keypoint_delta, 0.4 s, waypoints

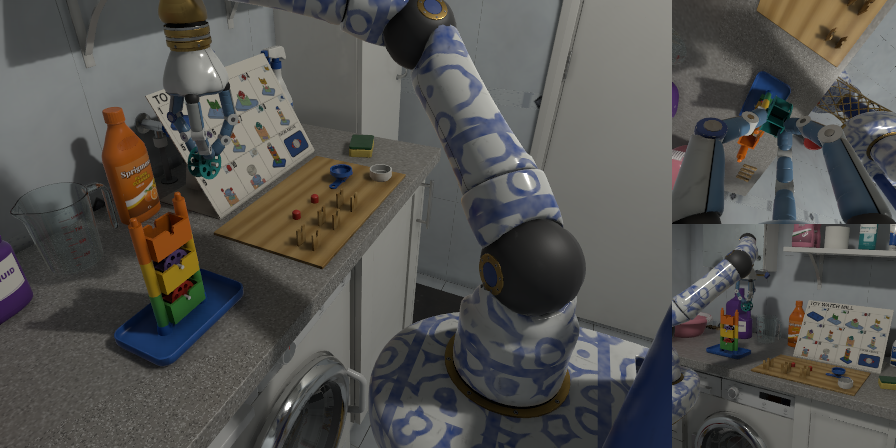R -201 286 674, 1 100 0, 88 -1 -47, 15, tips 0 -30 147, 7 5 145, -7 5 145. Base. Camera 559, -1 54 84, 100 2 0

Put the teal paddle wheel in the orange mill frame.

R439483436511499494484500508t500511497i497492497m504492497 B500500500
